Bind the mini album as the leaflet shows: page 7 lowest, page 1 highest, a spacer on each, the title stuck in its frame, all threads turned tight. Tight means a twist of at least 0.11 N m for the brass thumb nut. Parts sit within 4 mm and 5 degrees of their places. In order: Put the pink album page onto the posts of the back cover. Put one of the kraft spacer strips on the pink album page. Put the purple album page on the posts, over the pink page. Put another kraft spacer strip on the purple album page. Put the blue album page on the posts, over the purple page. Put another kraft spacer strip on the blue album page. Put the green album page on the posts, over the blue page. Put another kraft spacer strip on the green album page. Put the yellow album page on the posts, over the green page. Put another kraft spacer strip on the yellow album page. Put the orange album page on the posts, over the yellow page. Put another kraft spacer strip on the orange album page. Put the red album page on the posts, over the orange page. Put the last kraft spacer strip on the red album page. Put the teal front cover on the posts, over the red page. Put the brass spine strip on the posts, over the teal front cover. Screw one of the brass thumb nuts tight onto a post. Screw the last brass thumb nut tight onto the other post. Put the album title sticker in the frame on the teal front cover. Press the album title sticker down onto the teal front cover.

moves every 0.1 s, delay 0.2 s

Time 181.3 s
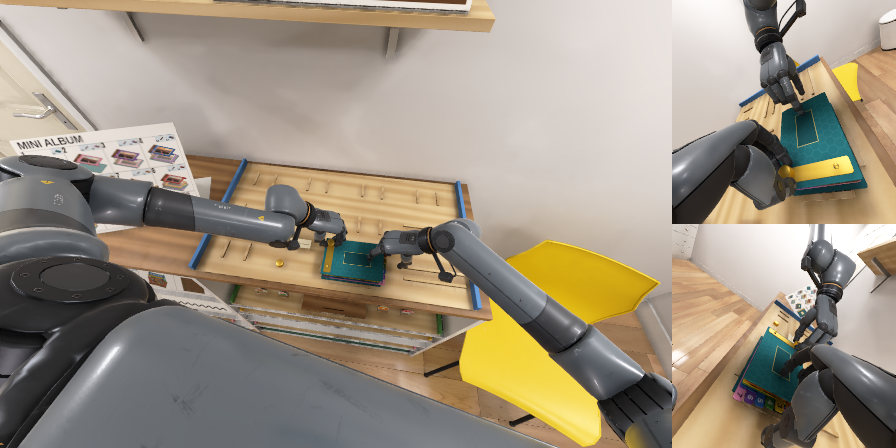C556 R536666328485599505406484530047t517503623i527589624m506544575r487540567e604604244 L497663342500600500402500479013t517468623i525438624m506439624r487459560e402569310 E519556

L501499502500526500500t501487496r500499498e511502508
L500498501499528500500t500487496i500507498r500499498e509514504
L500499501499535501500r500499499
L501499501499542500500t500488496m500506497r500499499
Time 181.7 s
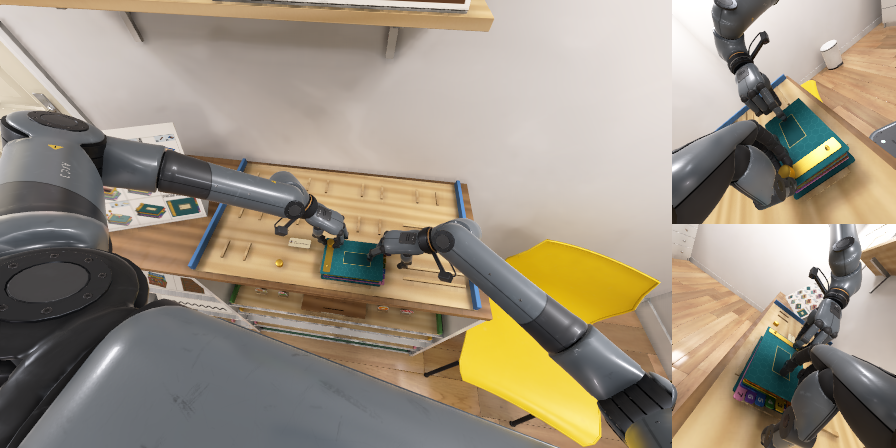C556 R535666329485599505406484530047t517503623i528590624m506544575r487540567e603604244 L496663343499600501401499516013t517467623i525438624m506438624r487458558e409562318 E519556

L501498501499546500500t501489497i500507498
L501499500499547500500
L501499500500547501500i500506498e537508515
L501499500500546501500
